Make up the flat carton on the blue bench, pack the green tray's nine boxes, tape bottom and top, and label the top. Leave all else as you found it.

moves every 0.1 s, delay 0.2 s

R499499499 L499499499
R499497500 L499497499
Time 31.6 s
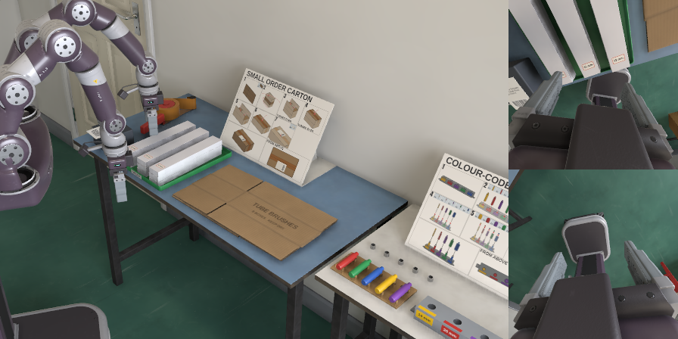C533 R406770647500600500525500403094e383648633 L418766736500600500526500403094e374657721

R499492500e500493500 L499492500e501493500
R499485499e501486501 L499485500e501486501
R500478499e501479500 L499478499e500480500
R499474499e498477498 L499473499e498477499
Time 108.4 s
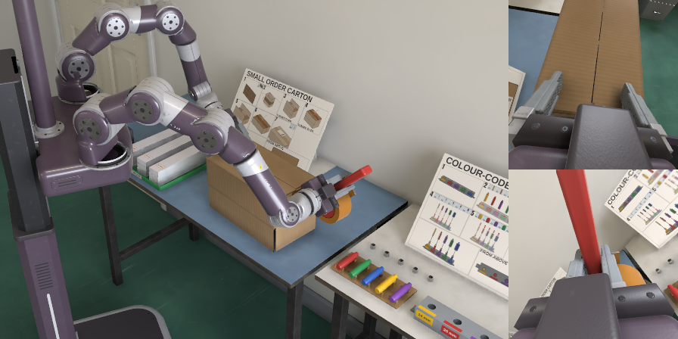C533 R567735612577500564548566442026e478683588 L491762693552558438423501436094e438664722

R493481509497499497500
R493481509495500495500
R491484511494500495500
R489487514494499494500
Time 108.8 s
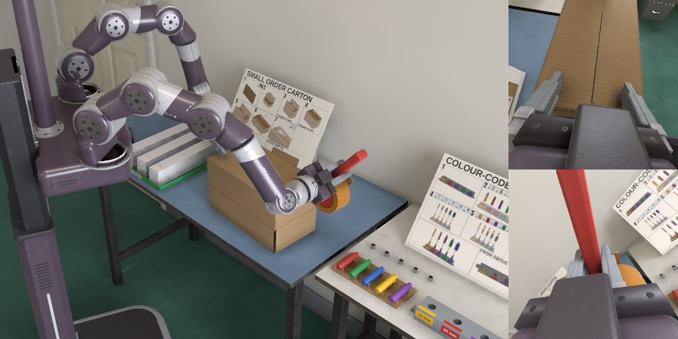C533 R564728615577500564551561439026e477677589 L491762693552558438423500436094e438664722

R488489515494499494500
R488490515494499494500
R488494515493499494500
R488499515493500493500
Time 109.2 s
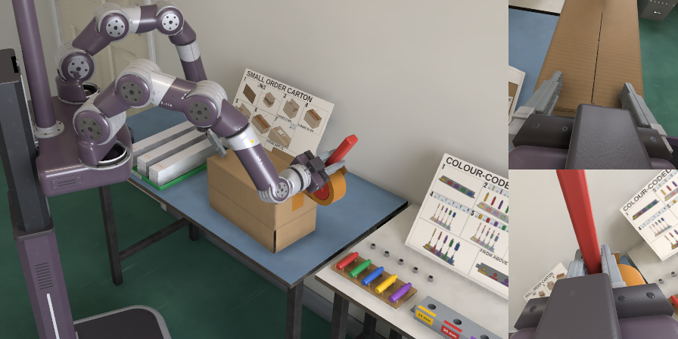C533 R560723621577500564555551434026e474670592 L491762693552558438423500436094e438664722

R487499515493500493500
R486498516492499494500
R485498517491499494500
R485498518491499493500
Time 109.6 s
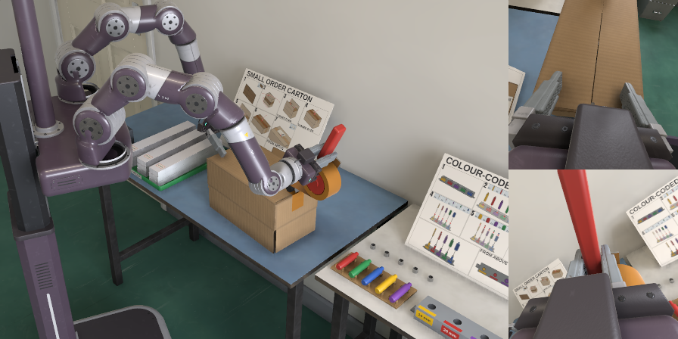C533 R555722626577499564559539430026e472667595 L491762693552558438423500436094e439664721

R485498519491499493500
R485498519490500493500e489493511
R485498519490500493500
R484498520491499494500
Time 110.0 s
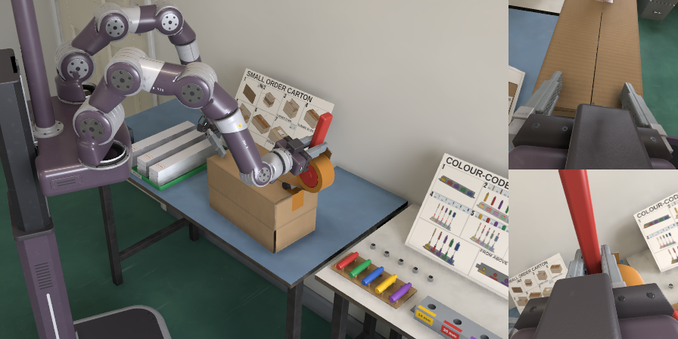C533 R548719634577499564562525426026e468661601 L491762693552558438423500436094e438664721

R482500522492499495500
R480501524493499495500
R478501526493499495500
R478502526493499495500
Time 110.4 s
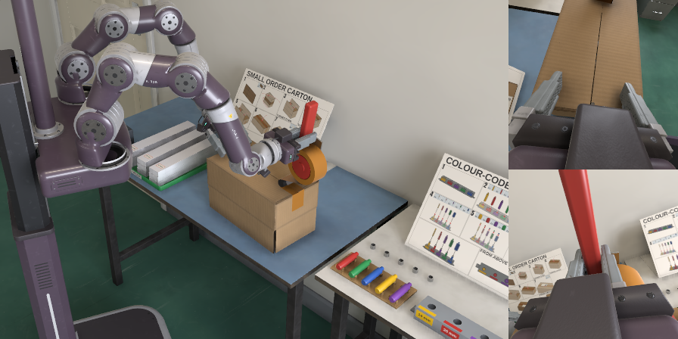C533 R542717642577499564563514424026e465658605 L491762693552559438423500436094e438664721

R479502526493499496500
R479503526493499496500
R478504526493499495500
R478505526492499495500
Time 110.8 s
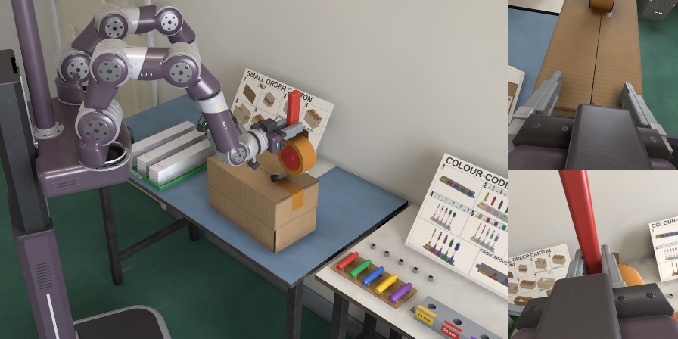C533 R532715653577499564564501423026e459654613 L491762693552558438423500436094e438665721

R478506526492499495500
R478507526492499495500
R478508526492500496500
R478508526493500497500
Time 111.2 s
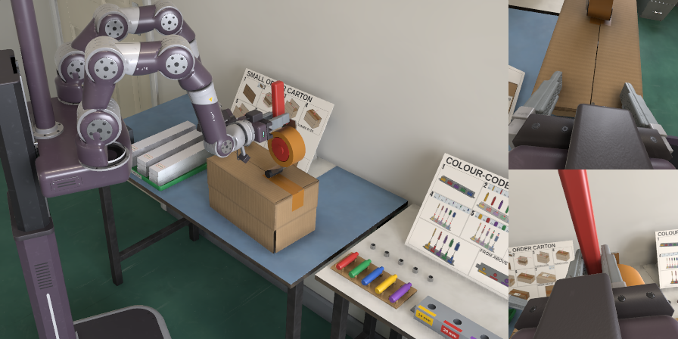C533 R524714663577498564564488424026e456653618 L491762693552558438423500436094e438665721

R478508526493499497500
R478508526493499497500
R478508525494499497500
R480507524495499497500
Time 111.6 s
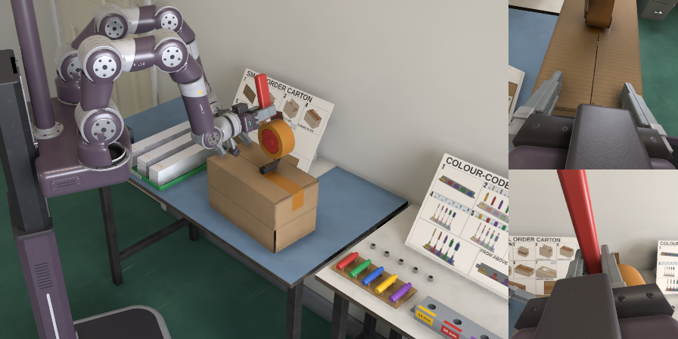C533 R515714673577499564561473426026e450651626 L491762693552558438423500436094e438665721

R488506515497499500500
R495505506
hold
hold
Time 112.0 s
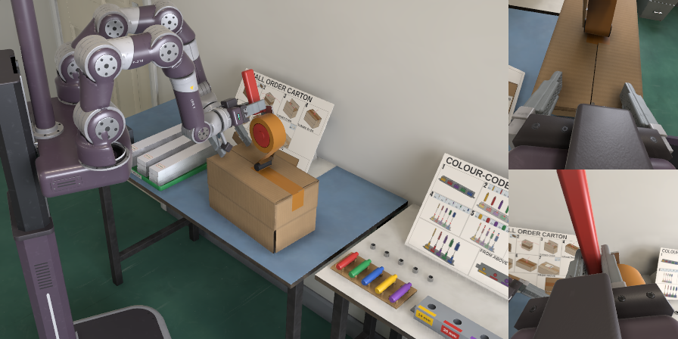C533 R509715681577499564560464428026e446651632 L491762693552558438423500436094e438664721

L499495499502500502460
L500483500503503501460
L508480505507515496460
L513487510511528493460
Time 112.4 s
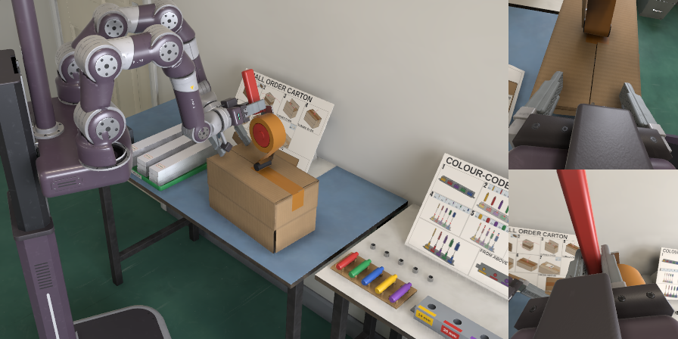C533 R509715681577499564560464428026e446651632 L491761693551560439423500436076e438663721

L517494514515537491460
L518499517516539490478
L518501518516540489500
L516503517515537490500
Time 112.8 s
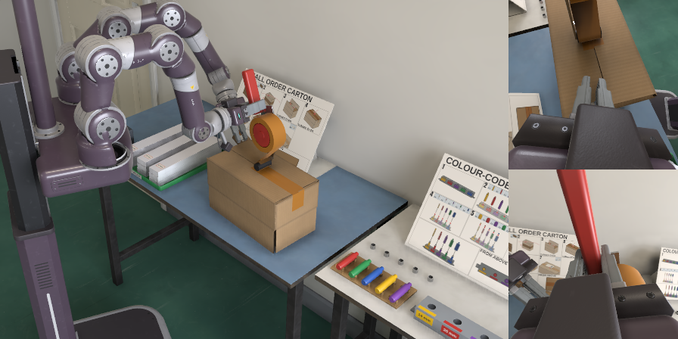C533 R509715681577499564560465428026e446651632 L497755698530567432405518476000e439662722

L510511511511524493500
R498505500 L503518504505510497500
R495506504499500500500 L500519500
R491508509498500499500 L499516500
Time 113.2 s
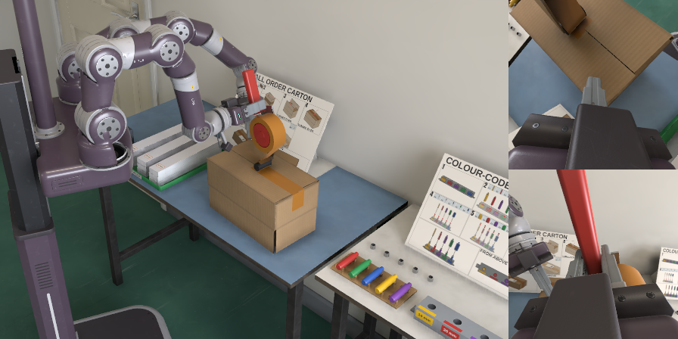C533 R509715681577499564560465428026e446651632 L503760704509576436407530523000e446675723

R486509515496500498500 L499509500500500499500
R481511521495499497500 L499507499
R479512524494499497500
R480513524494499497500
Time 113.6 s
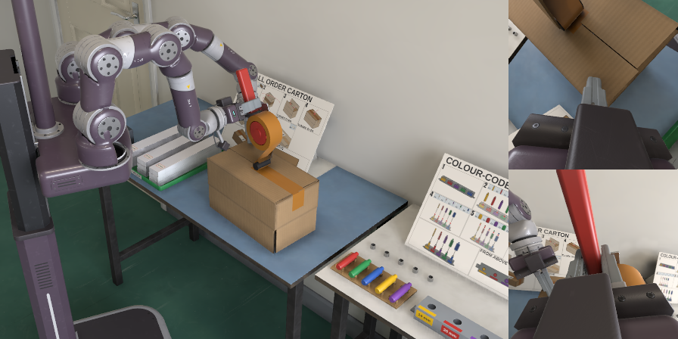C533 R504716687577498564556454431026e443653637 L503763704509576436408531524000e446678723

R480513525494499497500
R480513524495500498500
R480512524495500498500
R479512524495499497500
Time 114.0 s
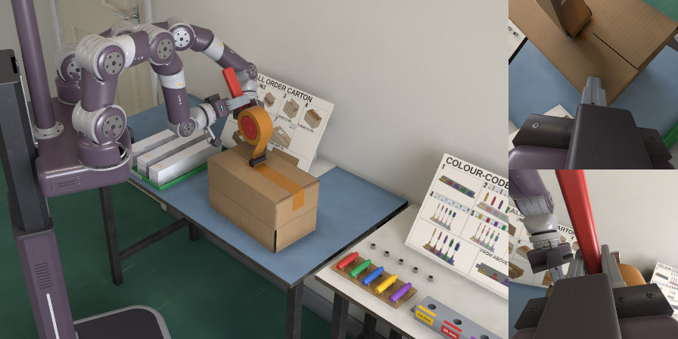C533 R496719697577499564551442437026e440655643 L503763704509576436408531524000e446678723

R480511524495499497500
R480510524496499497500
R481509523496499498500
R481510522496499498500
